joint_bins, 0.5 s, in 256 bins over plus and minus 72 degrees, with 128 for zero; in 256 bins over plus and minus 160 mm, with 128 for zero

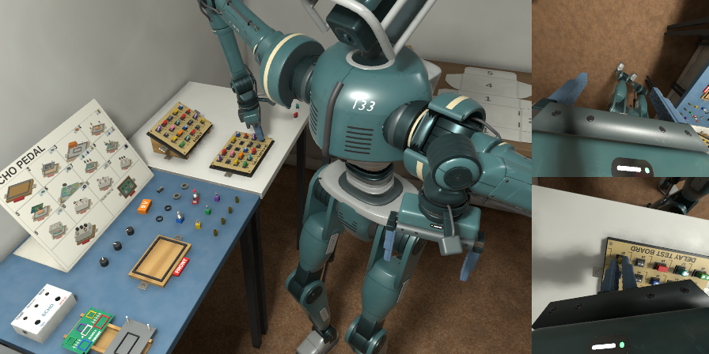R joints -1 117 -102 123 -165 -3 -71, -45 -469 890, -17 15 -97, 66 75 1, 8. L joints 126 83 -94 128 -66 112 -105, 293 337 1206, 0 0 -100, 43 -90 0, 110. Torso joints 487. Base. Camera 799 542 1817, -49 -58 -65, -74 67 -4

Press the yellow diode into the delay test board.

129 125 128 126 129 129 128 0 128 127 128 128 128 128 129 255 128 128 128 128
